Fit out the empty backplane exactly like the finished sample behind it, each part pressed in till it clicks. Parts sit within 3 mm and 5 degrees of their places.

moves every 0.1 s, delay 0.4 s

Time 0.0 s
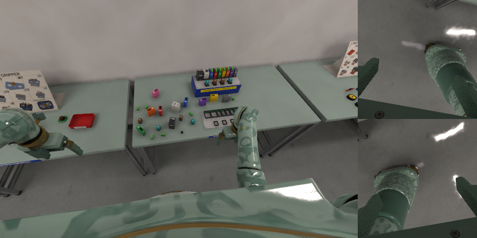C555 R565666332501600500599499512110e552613260 L391634304500600500599500512110e369568235 E493555

hold
L500498504
L499496510
L497496523
L496498537
L495500547
L495501550
L496502541500500501500
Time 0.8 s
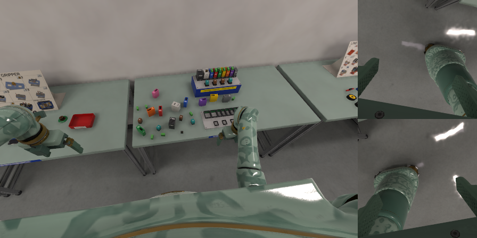C555 R565666332501600500599499512110e552613261 L391633307500600501599500512110e369569237 E493555

L497503527500500501500
L498502514
L499501505
R500499499
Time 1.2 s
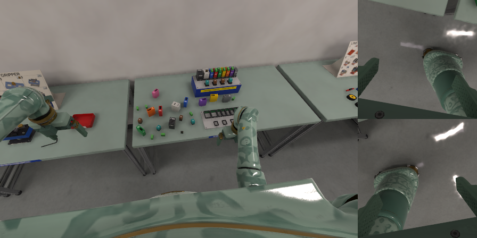C555 R565666332501600500599499512110e552613260 L388633326501600500599499512110e377576252 E493555

hold
hold
L500499500e497496500
Le492486502
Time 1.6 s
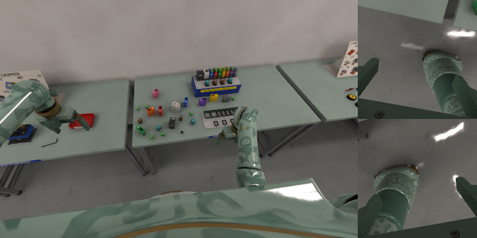C555 R565666332501600500599499512110e552613261 L388634332500600500599500512110e381578260 E493555

Le489479503
Le488476504
Le490478504
L500499500e492479505
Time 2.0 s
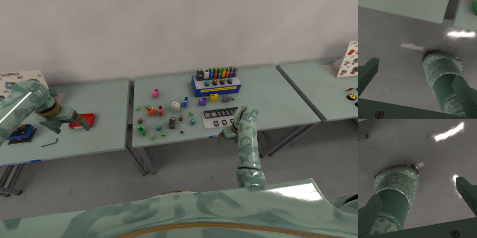C555 R565666332501600500599499512110e552613260 L388634332500600500599500512110e380577259 E493555

Le493478506
Le494479506
Le496481507
Le497481507
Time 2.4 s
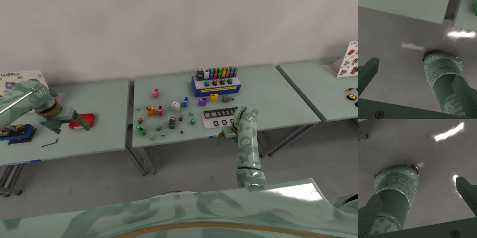C555 R565666332501600500599499512110e552613260 L388634332500600500599500512110e376568261 E493555

Le498481508
Le498480506
Le500481509
Le500485506
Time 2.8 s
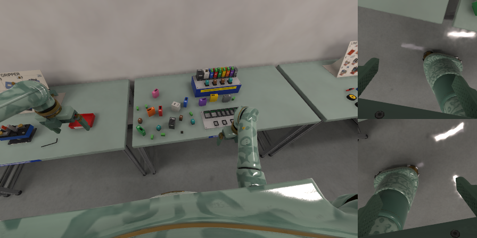C555 R565666332501600500599499512110e552613260 L388634332500600500599500512110e374560263 E493555

hold
hold
hold
hold
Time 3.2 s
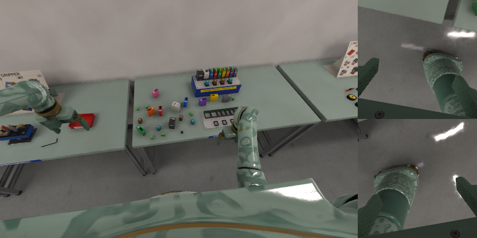C555 R565666332501600500599499512110e552613260 L388634332500600500599500512110e373551266 E493555

hold
R501500501501497499500
R502500504502492497500
R503499508503486493500
R504498513504478490500
R504497519505470486500
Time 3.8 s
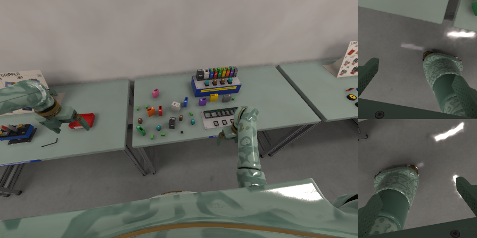C555 R565666332501600500599499512110e552613260 L388634332500600500599500512110e373549267 E493555

R503495524506464483500
R501492529506457479500
R496489534505450475500e504499501
R492486538505446470500e504499501
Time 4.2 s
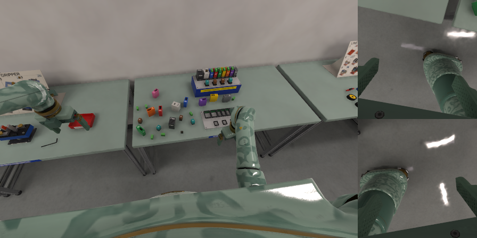C555 R566666335510599505594489532110e553613261 L388634332500600500599500512110e373549267 E493555

R491481541506445466500e508500500
R495476542508448462500e513501498
R497471542510451458500e516501497
R491468539511451455500e519500497
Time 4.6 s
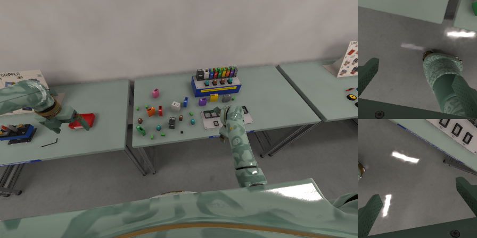C555 R566663347530592525551463578110e556612262 L388634332500600500599500512110e373550267 E493555

R477467535511450452500e520500497
R462469529511449450500e522499498
R448471523514449452500e526497503
R438474515516448458500
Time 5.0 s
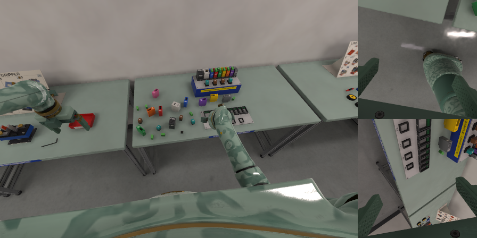C555 R564654365542567561462452579110e560613262 L388634332500600500599500512110e373550267 E493555

R433485502515447462500
R435501484512446463500
R442520466508446463500
R452532455505448466500
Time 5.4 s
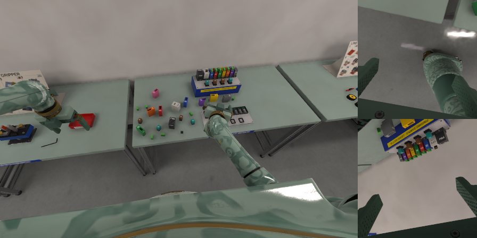C555 R549641378518531593402497520110e569612263 L388634332500600500599500512110e373550267 E493555

R458532454502450471500e524481524
R463526460499453474500e515478534
R476524466496457474500e509476539
R495526471493463472500e506475537
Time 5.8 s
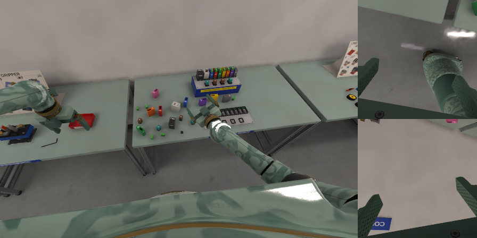C555 R522641373458521588427550453110e584607268 L388634332500600500599500512110e373550267 E493555

R517528476492468470500e505473534
R536528483493474468500e505473530
R549524489493479467500e504474527
R558519496494484468500e504475523
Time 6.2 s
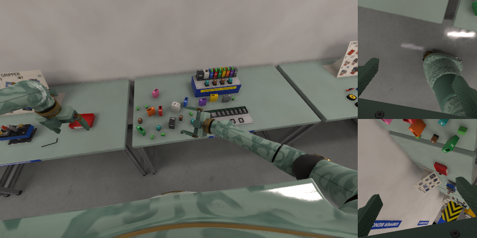C555 R507654356424546547495567426110e591598280 L388634332500600500599500512110e373550267 E493555

R562512502495488469500e504476520
R562506506496491471500e504478517
R558500508497493474500e503481514
R552496509498495478500e502483511
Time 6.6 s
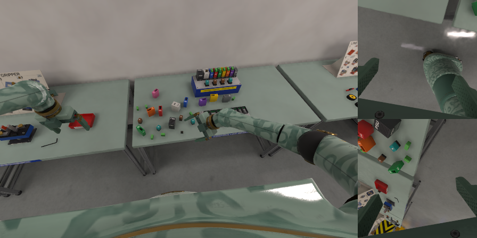C555 R520665348442580513551548429110e593588293 L388634332500600500599500512110e373550267 E493555

R543494507499497482500e502486509
R532494506500499486500
R521495504500500490500
R510497503
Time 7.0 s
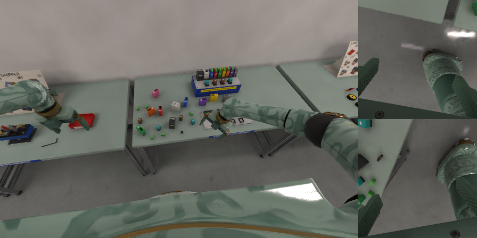C555 R545669349478598502575518436110e595579299 L388634332500600500599500512110e373550267 E493555

hold
hold
R500499499
hold
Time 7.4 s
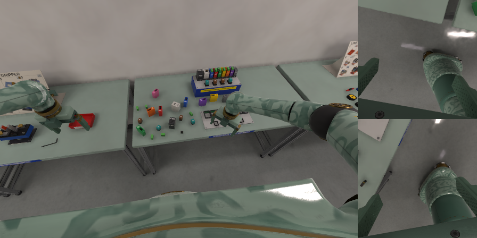C555 R559666352499600500579501438110e596574302 L388634332500600500599500512110e373550267 E493555

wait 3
Re502501501 Le499501499
L500499500
Re504504501 Le498504498
hold
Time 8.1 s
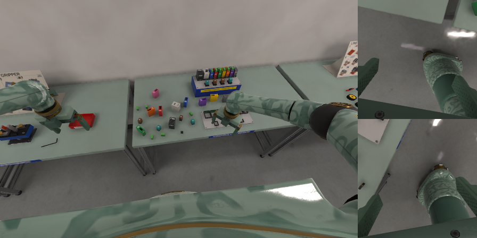C555 R560666352500600500579500438110e596574302 L388634332500600500599500512110e373550267 E493555

Re504505500 Le498506498
R500498500e505505500 Le498506498
Re506507500 Le497507497
Re505506501 Le497507497
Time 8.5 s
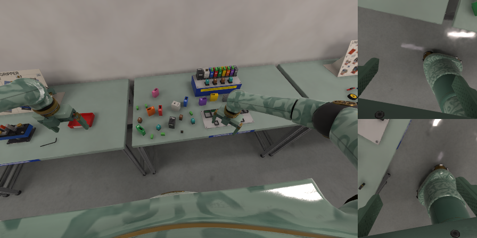C555 R560664352500600500579500438110e597572302 L388631332500600500599500512110e373548267 E493555

Re505507501 Le498508497
Re506507501 Le498508498
Re506508501 L500499500e498509497
Re506509501 Le498510497
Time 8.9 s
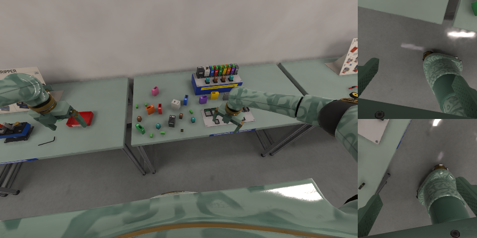C555 R560659352500600500579500438110e600570302 L388627332500600500599500512110e372546266 E493555

Re506509501 Le498510497
Re506510501 Le498512497
Re506510501 Le498512497
Re506510500 Le498512497
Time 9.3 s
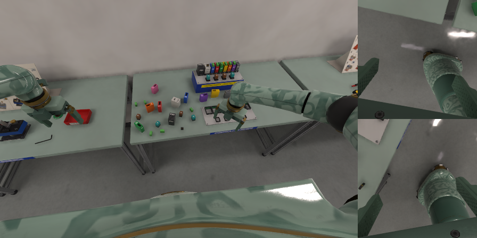C555 R560652352500600500579500438110e602566302 L388620332500600500599500512110e371543265 E493555

Re505511500 Le498513498
R501499500e505510501 Le498513498
Re505511501 Le498513498
Re505511501 L500499500e499513498
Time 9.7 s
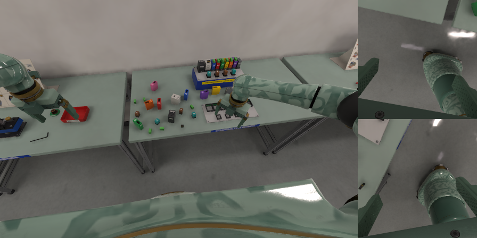C555 R560644352500600500579501438110e605562302 L388612331500600500599500512110e370539263 E493555

Re504511501 Le499514499
Re504511501 Le499513499
Re504511501 Le499513499
R500500499e504512501 Le499513499
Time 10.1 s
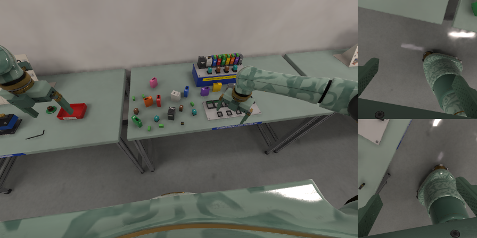C555 R560635352500600500579501438110e608558302 L388603331500600500599500512110e369536262 E493555

Re504512501 Le499514500
Re503512502 Le499514500
Re503512502 Le500514500
Re503512502 Le500515501
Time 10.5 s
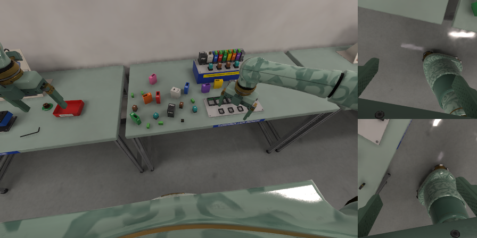C555 R560627351499600501579501438110e610554301 L388594330500600500599500512110e369533261 E493555

Re503513502 Le500515501
Re502513502 Le500515501
Re502512502 Le500514502
R501500500499500499500e502511502 L500500500e500513502
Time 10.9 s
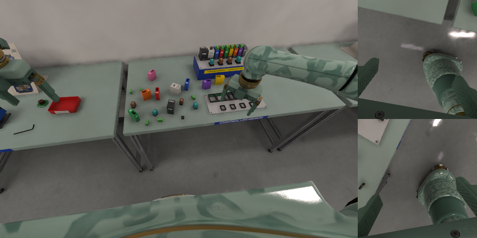C555 R560617350499600501579501438110e612549300 L388585329500600500599500512110e368529259 E493555

Re502511502 Le500512502
Re502510502 Le501512502
Re503511502 Le501513502
R500500499e503513502 Le501514503
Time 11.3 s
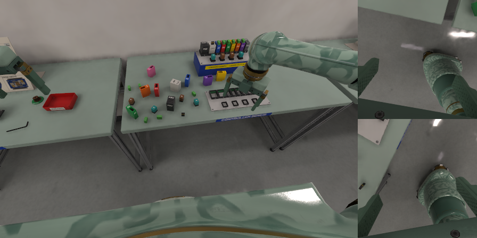C555 R561608349499600500579501438110e613545300 L388575328500600500599500512110e368527258 E493555

Re502513502 Le501514503
Re502512502 Le501513503
Re502512502 Le501513503
Re502512502 Le501513503
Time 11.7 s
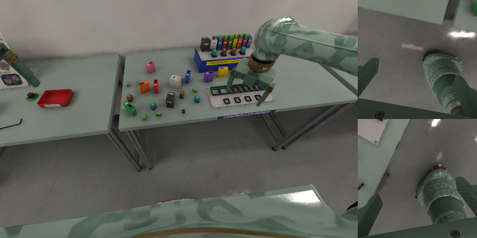C555 R561599347500600500579500438110e614541299 L388566326500600500599500512110e369523257 E493555

Re501511502 Le502512504
Re501510502 L500500500e502510503
Re501509502 Le501508503
Re501508502 Le501507503
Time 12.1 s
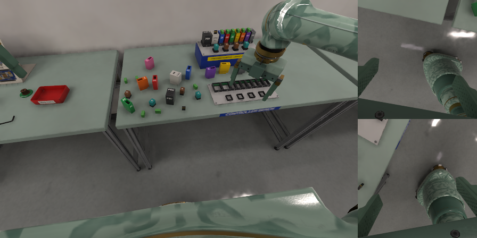C555 R561589345500600500579500438110e615537298 L389557324500600500599500512110e369519256 E493555

R500500499e501507502 Le501507502
Re501508502 Le501507502
Re501506502 Le501506502
R500500500e500505501 L501500500e501505502
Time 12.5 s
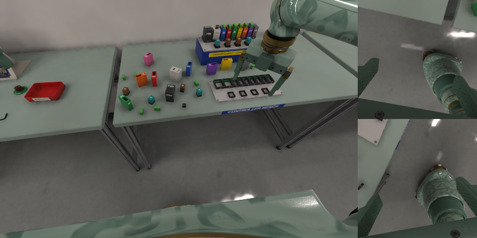C555 R561582343500600500579500438110e616534296 L389550322500600500599500512110e370517255 E493555

Re500505501 L500501500e501505502
Re500504501 Le501504501
Re501504501 Le501504501
hold
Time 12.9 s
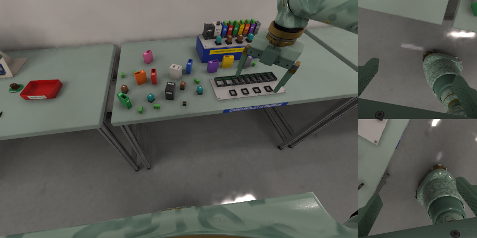C555 R562577341500600500579500438110e616531295 L389544320500600500599500512110e371513254 E493555

R501501500
hold
R500501499e500502500 Le500502501
hold
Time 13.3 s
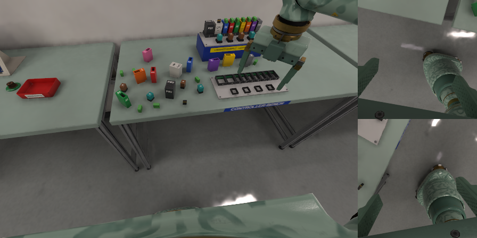C555 R562573340500600500579500438110e617529295 L389541319500600500599500512110e371512254 E493555

hold
hold
hold
R500502500e500500500 L500502500e500501499
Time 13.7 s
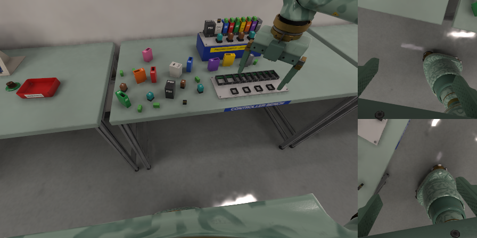C555 R562573340500600500579500438110e617530295 L389541319500600500599500512110e371512254 E493555

R500509500e501502500 L500509500e500504499
R500518500e502507501 L500518501e500510499
R501524500e502514502 L500524501e499516499
R501524501e502517502 L500524500e498519500
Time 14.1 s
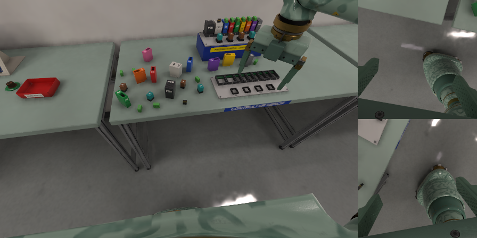C555 R562573340500600500579500438110e617530295 L389541319500600500599500512110e371512254 E493555

R500520500e502515502 L500520499e498518499
R500513498e502512501 L500514498e499514499
Re502506500 L500505498
hold
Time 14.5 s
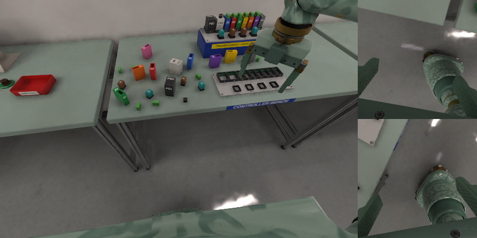C555 R562574337500600500579500438110e618525292 L389542317500600500599500512110e372509251 E493555

R500499499
hold
hold
hold
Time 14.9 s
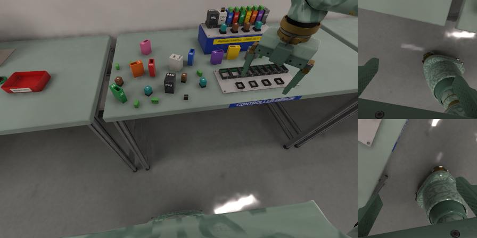C555 R562572334500600500579500438110e619524290 L390539314500600500599500512110e371508248 E493555

B501499500
B503496500
B506494500
B508492500
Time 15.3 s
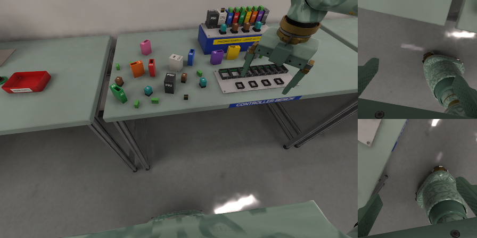C555 R562572334500600500579500438110e619524290 L390540314500600500599500512110e371508248 E493555

L501500500 B510489500
B512486500
B514484500
B516483499
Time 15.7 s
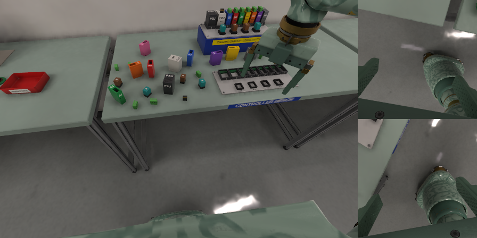C555 R562572334500600500579500438110e618524290 L390540314500600500599500512110e371508248 E493555

B518481499
B520479500
B522476500
B523475500
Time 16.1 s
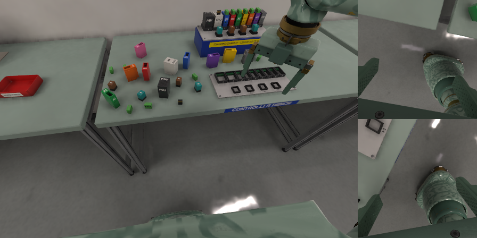C555 R562572334500600500579500438110e618524290 L390540314500600500599500512110e370508247 E493555

B524474500
B525472500
B527471499
L501499500 B528470499
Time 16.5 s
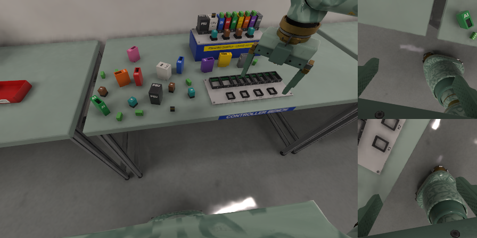C555 R562572334500600500579500438110e618524289 L390540314500600500599500512110e370508247 E493555

B528469500
B528469500
B529469499
B529469499
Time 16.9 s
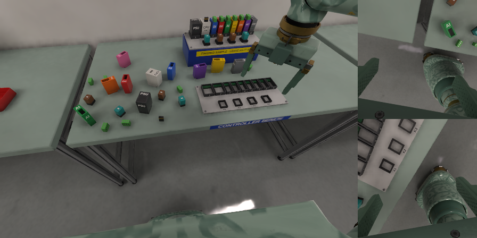C555 R562572334500600500579500438110e617524289 L390540314500600500599500512110e370508246 E493555

B530468500
B529468500
B528469500
B528470500
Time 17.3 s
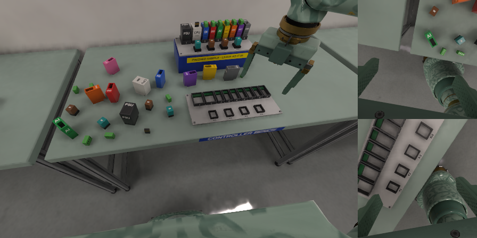C555 R562572334500600500579500438110e617524289 L390540314500600500599500512110e370508246 E493555

B528470499
B526471499
B525473500
B524474500
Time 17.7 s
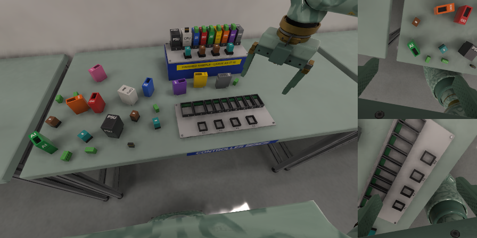C555 R562572334500600500579500438110e617524289 L390540314500600500599500512110e370508246 E493555

B523475500
B521477500
B519479499
B517481499
